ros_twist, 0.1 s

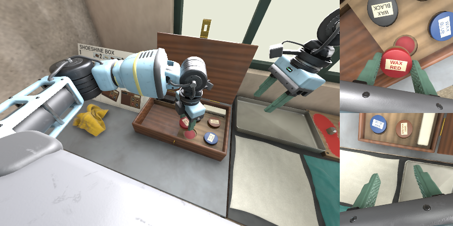R 562 -158 222, -9 22 -97, 93 36 -1, 61. L 482 64 107, 0 -2 -100, -72 -70 1, 52. Base. Head 20 50. Camera 187 26 506, 60 22 -77, 34 -94 0

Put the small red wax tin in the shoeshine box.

right_twist: {linear: {x: 0.000, y: 0.000, z: 0.000}, angular: {x: 0.00, y: 0.00, z: 0.00}}
right_gripper: {position: 0.061}
left_twist: {linear: {x: 0.000, y: 0.000, z: 0.000}, angular: {x: 0.00, y: 0.00, z: 0.00}}
left_gripper: {position: 0.042}
cmd_vel: {linear: {x: 0.000, y: 0.000}, angular: {z: 0.00}}
head: {pan: 0.00, tilt: 0.00}
